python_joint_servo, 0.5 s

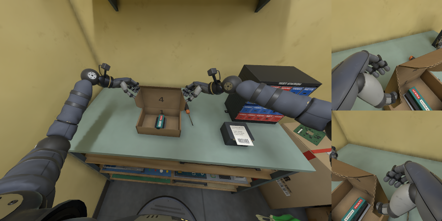R joints 88 42 -93 91 101 -31 43, 613 -41 195, -17 68 -71, 97 24 0, 48, tips 14 15 124, 21 78 125, 4 79 125, -12 79 122, -28 81 109. L joints 44 41 -17 85 84 -75 20, 609 228 195, -14 -69 -71, -98 21 -1, 48, tips 14 -15 124, 21 -79 125, 4 -78 125, -13 -79 122, -28 -81 109. Torso joints 710. Base. Head 7 46. Camera 131 10 572, 69 8 -72, 12 -99 0
right.servo_j([1.532, 0.728, -1.627, 1.583, 1.763, -0.539, 0.753])
right.gripper.move(0.048)
right.move_thumb(0.014, 0.015, 0.124)
right.move_index(0.021, 0.078, 0.125)
right.move_middle(0.004, 0.079, 0.125)
right.move_ring(-0.012, 0.079, 0.122)
right.move_little(-0.028, 0.081, 0.109)
left.servo_j([0.760, 0.708, -0.302, 1.491, 1.468, -1.305, 0.341])
left.gripper.move(0.048)
left.move_thumb(0.014, -0.015, 0.124)
left.move_index(0.021, -0.079, 0.125)
left.move_middle(0.004, -0.078, 0.125)
left.move_ring(-0.013, -0.079, 0.122)
left.move_little(-0.028, -0.081, 0.109)
torso.move(0.710)
base.move(0.000, 0.000, 0.000)
head.move(0.120, 0.800)

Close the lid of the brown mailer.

right.servo_j([1.552, 0.712, -1.674, 1.661, 1.683, -0.470, 0.817])
right.move_thumb(0.016, 0.015, 0.124)
left.servo_j([0.698, 0.704, -0.296, 1.608, 1.468, -1.275, 0.347])
left.move_thumb(0.016, -0.015, 0.125)
left.move_index(0.021, -0.079, 0.126)
left.move_little(-0.028, -0.080, 0.109)
torso.move(0.708)
